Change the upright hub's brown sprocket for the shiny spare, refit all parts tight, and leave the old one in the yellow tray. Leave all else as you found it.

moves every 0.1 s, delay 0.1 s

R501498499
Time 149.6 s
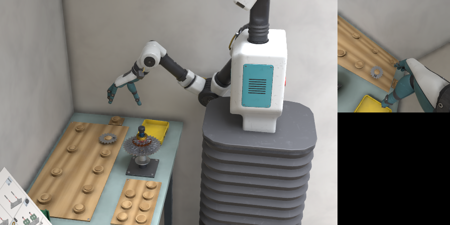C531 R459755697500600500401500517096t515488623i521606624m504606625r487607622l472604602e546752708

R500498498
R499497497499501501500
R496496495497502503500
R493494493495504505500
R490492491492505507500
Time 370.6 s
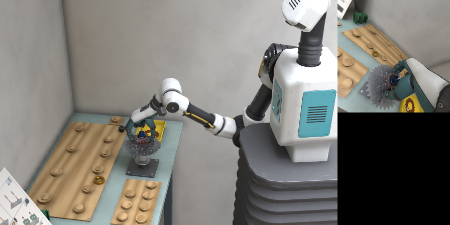C531 R478764647500600501401500510060t517509625i521584625m504583626r490540566l478539559e571754641

hold
R500499499
hold
hold
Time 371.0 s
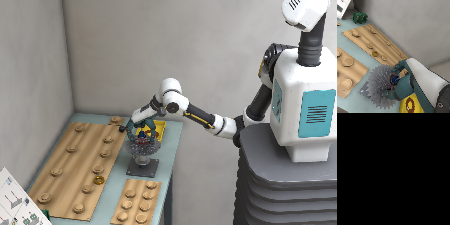C531 R478765647500600501401500511060t517509625i521584625m504583626r490540566l478539559e571754641

R501498499
hold
hold
hold
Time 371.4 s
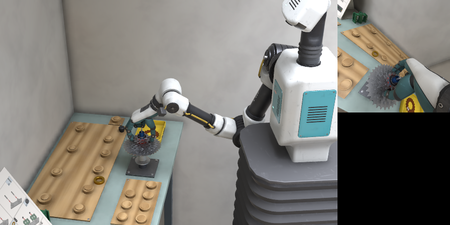C531 R478765647500600501401500511060t517509625i521584625m504583626r490540566l478539559e571754641

hold
hold
R501499499
hold
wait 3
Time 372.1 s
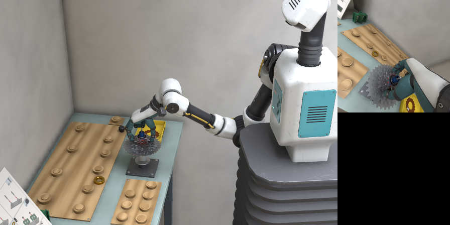C531 R478765647500600501401500511060t517509625i521584625m504583626r490540566l478539559e571755641

hold
Rt499500500i500499500m500500499
Rt500499500i500499500m500499500
Rt500498500i500502500m500502500
Rt500496500i500504500m500504500
Rt500496500i500505500m500505500
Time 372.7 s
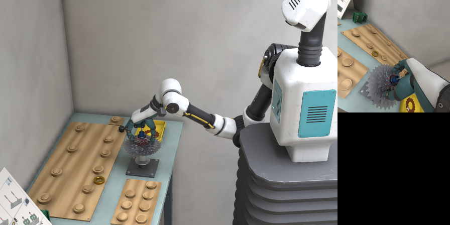C531 R478765647500600501401500511063t517507625i521585625m504584626r490540566l478539559e571755641

Rt500498500
R500499499t499499500i501503500m501505500
Rt499499499i502502500m502503499
Rt498499499i502501500
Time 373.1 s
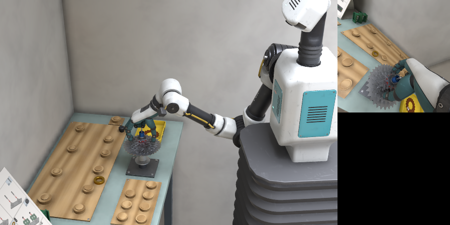C531 R478765647500600501401500511071t517504625i521590625m504590626r490540566l478539559e571755641

Rt499499499
R501493499t499499500m501500500
R501483499
R501471500
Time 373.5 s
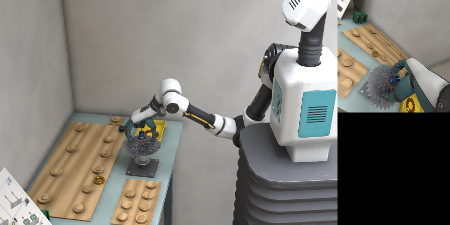C531 R478765647500600501401500511073t516503624i523591625m506592625r490540566l478539559e571754641

R501462500
R501461500501501500500
R501465500
R501476499
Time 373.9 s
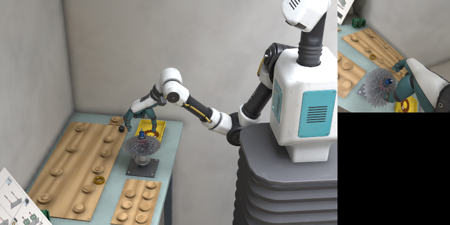C531 R478753648500600501401499511074t515502625i523591625m506592625r490540566l478539559e565752642

R501487499
hold
R501498499
hold
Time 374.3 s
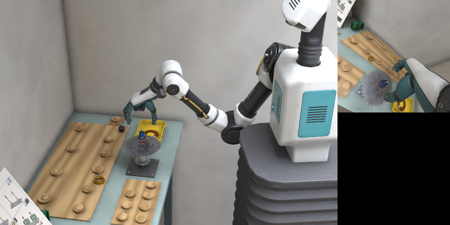C531 R478747648500600501401500512074t515502625i523591625m506592625r490540566l478539559e561751642

R499499498t500505500i500494500m500494500
R490499493t500511500i500488500m500488500
R478500486499500500500t500511500m500488500
R463503478499499500500t500506500i500498500m500497500r500500499
R454506472499498501500t501524497i500489499m500490498r500500497l501501498
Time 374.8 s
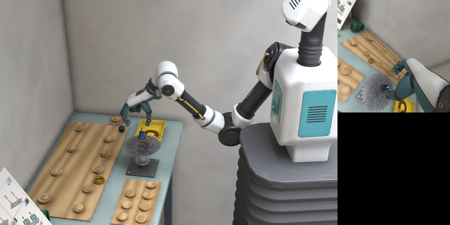C531 R471747644500600500401500511052t515513625i523580625m506580626r490540566l478539559e555749635

R451514470500493501500t500503500i500497500m500497500r500500499l501500500
R454522472500488502500t501520496i499487498m500487497r500500498l500500499
R459530476500483502500t499490501i500504501m500503501r500500502l500500502
R463534478500481503500l500500501
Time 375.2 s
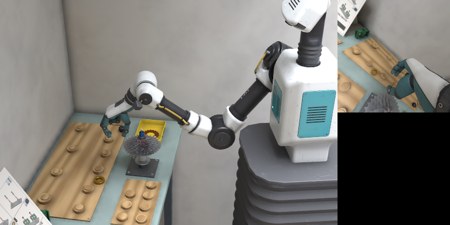C531 R454754634499600500400499501030t516527623i523572625m506572624r490540564l479539558e548745627

R467539480500480503500i501507501
R470544481499481503500
R478551486499485502500m500501500
R486553491500490502500
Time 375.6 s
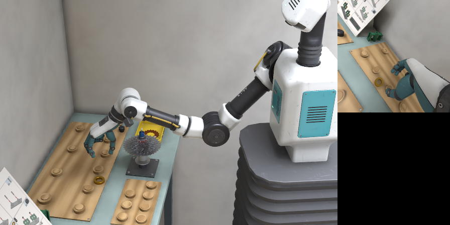C531 R441769627497600499403497476048t515515625i524578626m506578625r490540566l479539559e543741626

R494547496
R499536498500498501500
R502520499
R502508500
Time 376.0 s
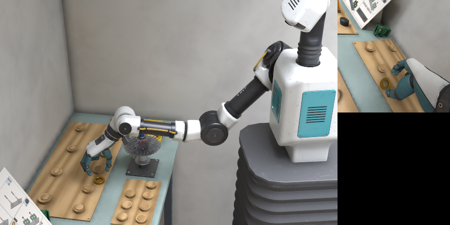C531 R438787625497600499405496469049t515515625i524579626m506579625r490540566l479539559e541740626

hold
hold
R501498499
R501502499
R501509499
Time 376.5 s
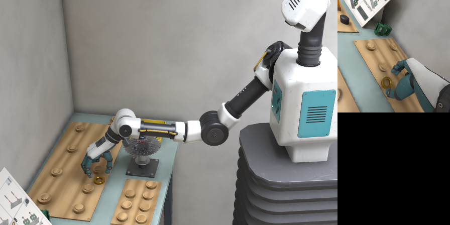C531 R439788625496600499405496469049t515515625i524579626m506579625r490540566l479539559e542740626

R501515499
R501517500
R501513500
R501507500
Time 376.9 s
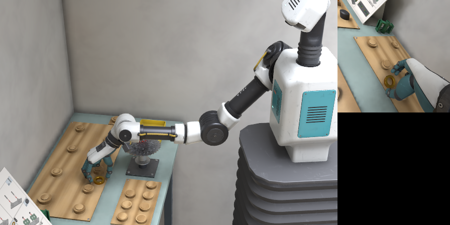C531 R439794625496600499405496469049t515515625i524579626m506579625r490540566l479539559e542740626

hold
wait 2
Rt500506500i500494500m500495500
hold
Ri500494500m500495500
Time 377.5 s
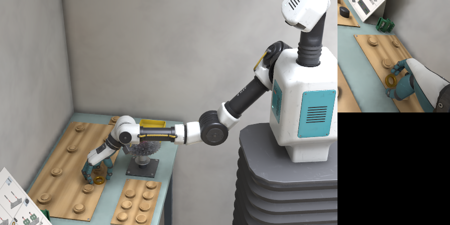C531 R439795626496600499405496469044t515517625i524576626m506577625r490540566l479539559e541740626

Rt500500499i500494500m500495500
R501498499500500501500i500494500m500495500
Ri500494500m500495500
Ri500494500m500495500
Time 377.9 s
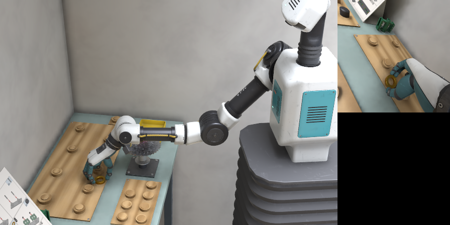C531 R439795626496600499405496470038t515518624i524569626m506571625r490540566l479539559e542740626

Ri500499500m500495500
R501498499m500495500
Ri500498499m500499499
Rt501510499i499492498m500496498r500500499l500500499
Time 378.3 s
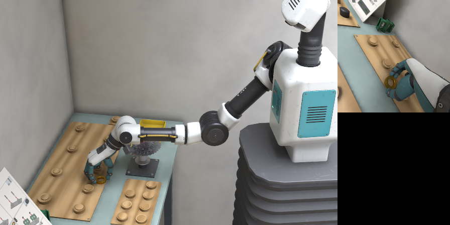C531 R439795626495600499405495469036t515516624i524567626m506566626r490540566l479539559e542741626

Rt501518498i499489498m500493497r500500497l500500497
Rt501516498i499492498m500494498l501500497
Rt501518497i499491497m500493497r500500497
Rr500500497l501501498
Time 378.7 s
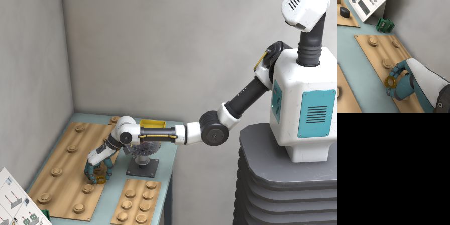C531 R439795626496600499405495469033t515518624i524565626m506565625r490540564l479539557e542741626

Rl501500498
Rt502519497r500500497l500500498
Ri498491498r500500497l500500498
Rt502520496l500500498
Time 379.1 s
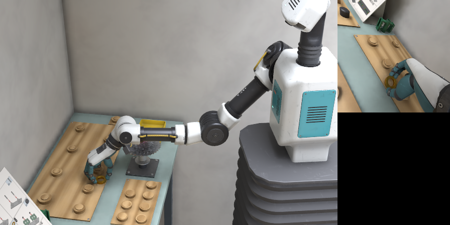C531 R439795625496600499405495469032t515518624i525564625m507565625r490540561l479539554e542740626

R501494499i498490497m499492497r500501497l500501498
R501486499t502520496i498489497l500501498
R501473499
R501461499t502521495m500491497r500501499l500501499
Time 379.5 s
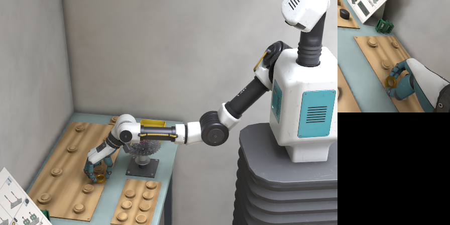C531 R439792625495600499405495470032t515518624i524565626m506565625r490541557l479541552e542741626

R501451500i498488496
R502444500
R507441503500497500500t502522495r499501499
R514442507500493500500t503523494i498487496m500490496
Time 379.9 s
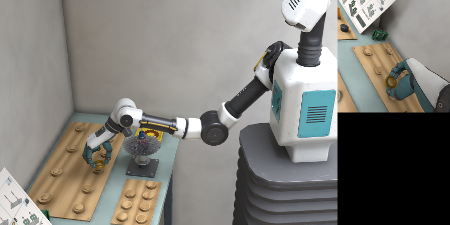C531 R439771626495600498405495469032t515518624i524565626m506565625r490542557l478541551e541740626

R523448513500488499500r499501499
R532455517500484499500r500501499
R538463520500481499500
R541469522500479500500
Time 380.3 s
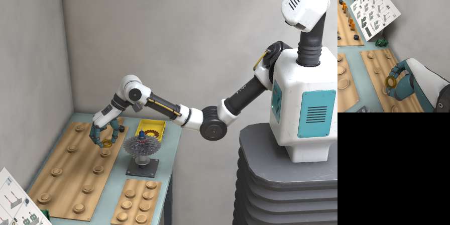C531 R448756631496600498411495455032t515518624i525565626m507565625r490542556l478541551e542740633

R540475522500479500500
R539480521500479499500
R537486519500479499500
R534493517499479499500
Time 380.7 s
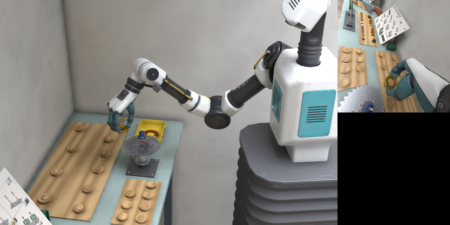C531 R462747639496600498426495433032t515518624i525565626m507565625r490543556l478541551e548740651

R530499514499479499500
R527504512499479499500
R523505510500481500500
R518505508499485500500
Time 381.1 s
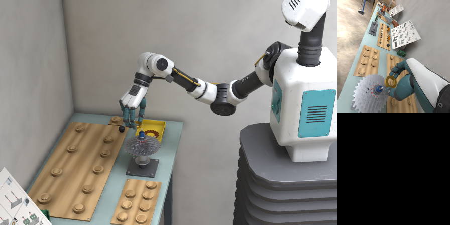C531 R474747645497600496450496414032t515518624i525565626m507565625r490543556l478541551e556735670

R512502505499490500500
hold
hold
hold
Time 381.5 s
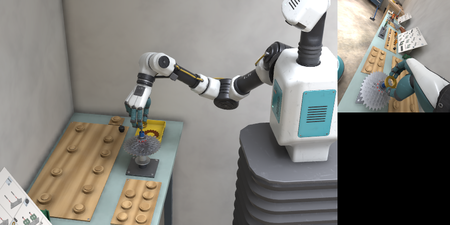C531 R477748646498600495458495410032t515518624i525565626m507565625r490543556l478541551e558734674

R501504499
R501511499501500499500
R501515499
R500514499
R501508499m499491497
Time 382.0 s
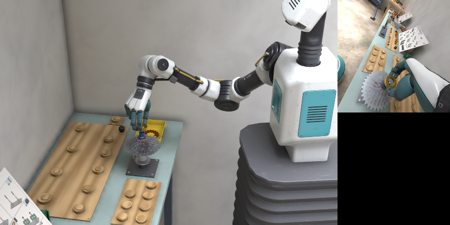C531 R477753647499600496457496410032t515518624i525565626m507565625r490543556l478541551e559736672

hold
hold
hold
hold
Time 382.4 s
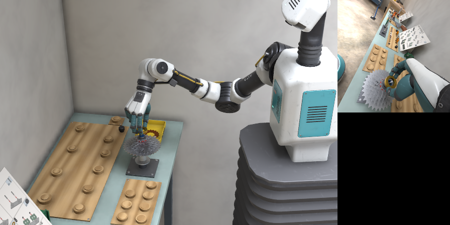C531 R477754646499600496457496410032t515519624i525565626m506565625r490543556l478541551e559736672

R500500499
R500502499
R501503499
R501504499
R501504499
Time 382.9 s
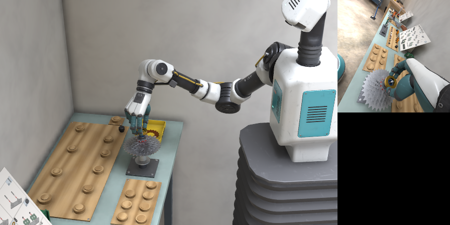C531 R477756647499600496457496410032t515519624i525565626m506565625r490543556l478541551e560737671

R501505499
R501504499
R501505499
R501504499
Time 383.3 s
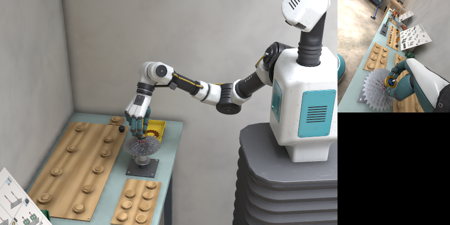C531 R477758647499600496457496410032t515519624i525565626m506565625r490543556l478541551e560737671

R501504499
R501503499
hold
hold
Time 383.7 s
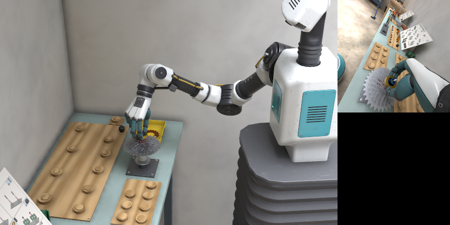C531 R477760647499600496457496410032t515519624i525565626m506565625r490543556l478541551e560738670

hold
R501498499500515501500
R500498499500530501500
R500498500500540501500
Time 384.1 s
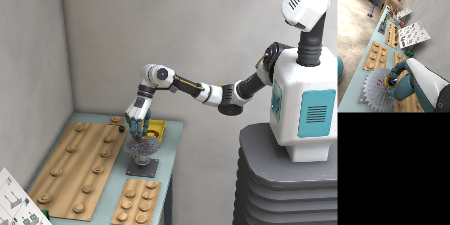C531 R477760647498600496448496415032t515519624i525565626m506565625r490543556l478541551e562738671

R500498500500541500500
R500499500500541500500
R500498500500541500500
R500498500500541500500
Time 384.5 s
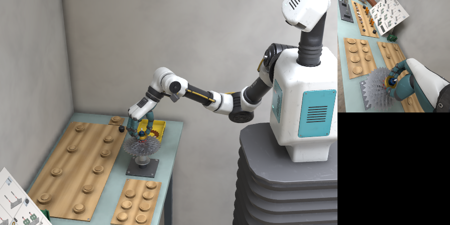C531 R477760647496600497412495453031t515519624i525565626m506566625r490543556l478541551e571744667

R500499500501542500500
R500499500501541500500
R500498500501541499500
R501498501501541499500
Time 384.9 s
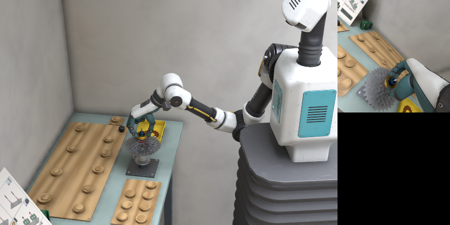C531 R477760648495600499400495505032t514519624i525565626m506566625r490543556l478541551e572753648

R501499501501541499500
R501499501501541500500
R501498500501539500500
R501498500501526500500
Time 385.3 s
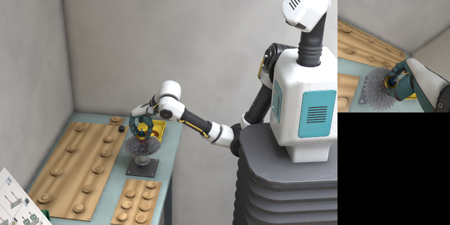C531 R477760648496600502417496555032t515519624i525565626m506565625r490543556l478541551e567755628

R501498500501512499500
hold
hold
R501498499500500500500t502518497i498489497m500493498
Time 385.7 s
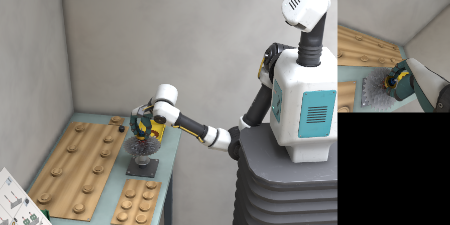C531 R477760648497600503427496569032t515518624i525565626m506565625r490543556l478541551e565753621

Rt501506499i499496499m500498499
Rt500499500i500501500m500501500
Rt500497500i500503500m500503500
Rt500495500i500505500m500505500
Rt500485500i501522499m500521499r500500503l500500503
Rt500476500i499531499m500530500r500499504l500499503
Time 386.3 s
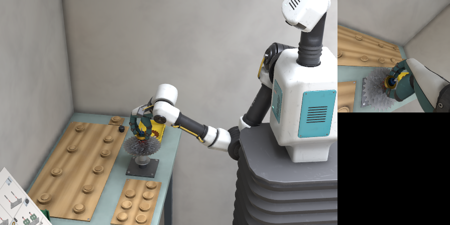C531 R477760648497600503427496569041t515514624i525569626m506570625r490543556l478541551e564753621

Rt500481500i499527499m500526500r500498507l501498506
Rt500491500r500499504
Ri499504500r500501504l500500503
Rr500500502l500500502
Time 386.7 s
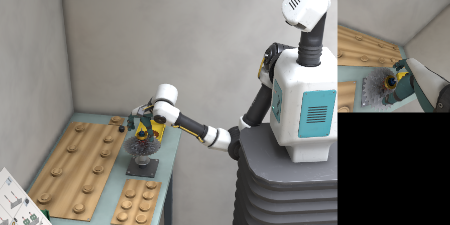C531 R477760648497600503427496569091t514493624i524600625m506599626r490541563l479539557e564753621

Rr500500502l500500502
hold
Rr500499501
R501499500500499500500r500499501
R502499500501496501500
R504499499501491501500r500500501
R506500498501486502500r500500501
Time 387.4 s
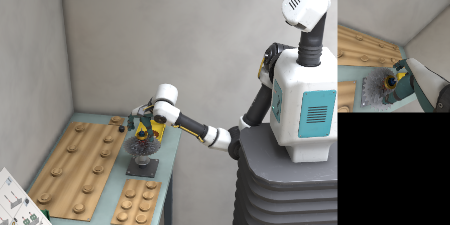C531 R477760648497600503426496567091t514494624i523600625m506599626r490540565l478539559e565754622

R507500498501482503500
R508501499502480503500
R508500499502479503500
R508501499501479503500
